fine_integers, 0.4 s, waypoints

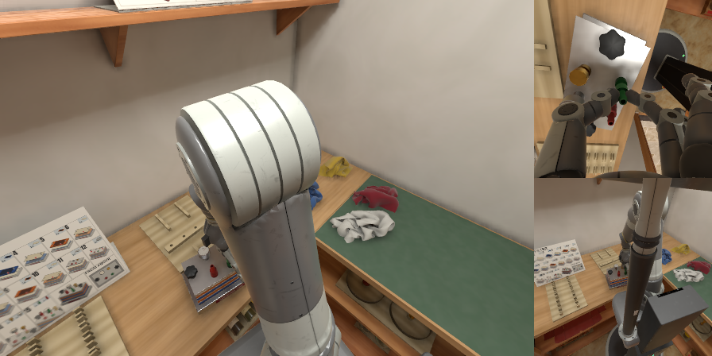R 404 -11 1041, -7 -2 -100, -95 -31 7, 6, tips 0 -17 175, 30 95 176, 0 13 177, -30 96 176. Base. Head -35 41. Camera 9 109 1718, 62 -43 -66, -57 -82 0
40423,-1144,104102,24943,-18083,-682,640,0,-1684,17482,3034,9468,17628,0,1286,17693,-3034,9559,17581,0,0,0,-6044,7200

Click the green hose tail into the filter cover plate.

40432,-1076,103403,24963,-18090,-660,0,0,50,16715,3034,9510,17609,0,-1353,16320,-3034,9561,17577,2,0,0,-6034,7202
